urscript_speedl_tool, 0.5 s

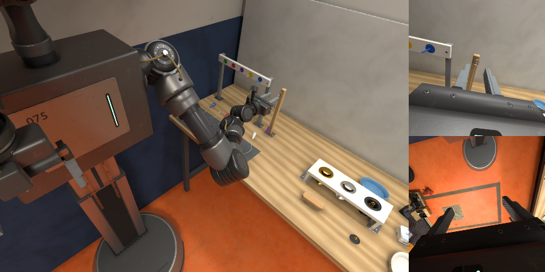R -244 325 172, 0 100 0, 72 0 69, 110. L 333 591 850, 76 4 64, 64 0 -77, 33. Base. Camera 883, 2 71 71, 100 -3 0

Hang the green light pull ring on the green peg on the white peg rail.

speedl(in_tool([0.000, 0.000, 0.000, 0.00, 0.00, 0.00]), a=5) # right
rq_move(0) # right
speedl(in_tool([-0.042, -0.026, -0.007, -0.04, -0.21, 0.44]), a=5) # left
rq_move(179) # left
set_base([0.000, 0.000, 0.000])
